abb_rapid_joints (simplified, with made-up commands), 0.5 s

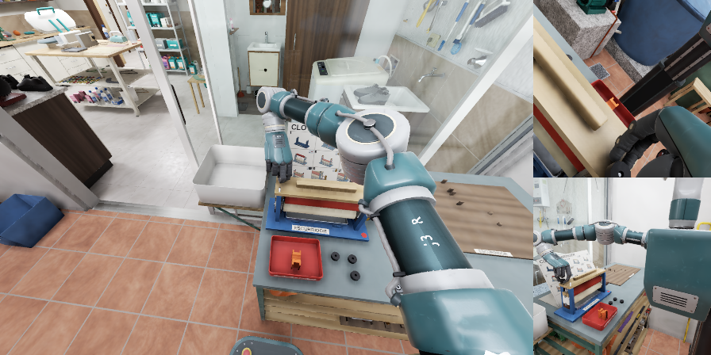R joints 98 -4 -114 39 128 -115 -156, 560 24 199, 0 1 -100, -95 -32 0, 22, tips 15 29 125, 24 65 125, 6 65 126, -10 40 66, -21 39 60. Torso joints 781. Base. Camera 135 11 623, 69 10 -72, 14 -99 0
MoveAbsJ [97.8,-4.5,-114.0,39.4,128.4,-114.8,-156.5], v10, fine, tool0;
g_MoveTo 21.7;
Set_thumb [15.2,28.5,124.8];
Set_index [23.8,65.3,125.1];
Set_middle [6.1,65.1,125.5];
Set_ring [-10.0,40.2,65.9];
Set_little [-21.0,39.3,59.5];
Set_torso [780.8];
Set_base [0.0,0.0,0.0];

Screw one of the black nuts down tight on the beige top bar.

MoveAbsJ [96.2,-2.2,-109.8,38.8,130.0,-113.5,-145.1], v40, fine, tool0;
g_MoveTo 16.8;
Set_thumb [15.2,28.5,123.8];
Set_index [23.9,55.1,124.8];
Set_middle [6.1,63.5,124.7];
Set_ring [-10.1,40.1,65.9];
Set_little [-20.7,39.3,59.5];
Set_base [0.1,0.0,0.0];
